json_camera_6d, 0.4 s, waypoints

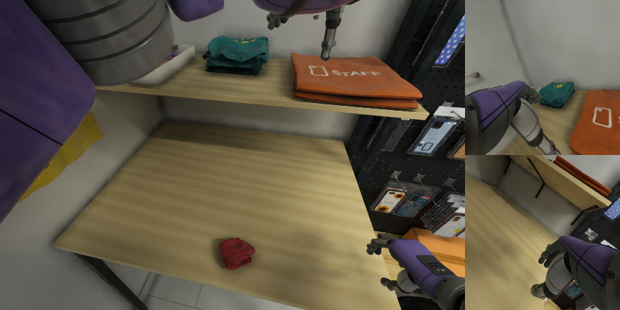R 329 245 448, 0 57 82, 0 -82 57, 44, tips 15 17 124, 24 76 125, 7 76 125, -10 40 66. L 133 -226 381, 4 35 94, 59 75 -30, 96, tips 15 12 123, 21 -106 124, 4 -107 125, -12 -106 122. Base. Head 0 40. Camera 1358, 0 -77 -64
{"right": {"position": [0.329, 0.245, 0.448], "rotation": [-1.000, -0.002, 0.003, 0.004, -0.820, 0.572], "gripper": 0.044, "thumb": [0.015, 0.017, 0.124], "index": [0.024, 0.076, 0.125], "middle": [0.007, 0.076, 0.125], "ring": [-0.010, 0.040, 0.066]}, "left": {"position": [0.133, -0.226, 0.381], "rotation": [0.803, -0.569, 0.177, 0.594, 0.746, -0.301], "gripper": 0.096, "thumb": [0.015, 0.012, 0.123], "index": [0.021, -0.106, 0.124], "middle": [0.004, -0.107, 0.125], "ring": [-0.012, -0.106, 0.122]}, "base": [0.000, 0.000, 0.000], "head": [0.001, 0.698]}

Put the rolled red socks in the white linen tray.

{"right": {"position": [0.329, 0.245, 0.448], "rotation": [-1.000, -0.002, 0.003, 0.004, -0.820, 0.572], "gripper": 0.045, "thumb": [0.015, 0.017, 0.124], "index": [0.024, 0.077, 0.125], "middle": [0.006, 0.076, 0.125], "ring": [-0.010, 0.040, 0.066]}, "left": {"position": [0.136, -0.213, 0.389], "rotation": [0.831, -0.524, 0.186, 0.555, 0.758, -0.342], "gripper": 0.096, "thumb": [0.015, 0.012, 0.123], "index": [0.021, -0.106, 0.124], "middle": [0.004, -0.107, 0.125], "ring": [-0.012, -0.107, 0.122]}, "base": [0.000, 0.000, 0.000], "head": [0.001, 0.698]}
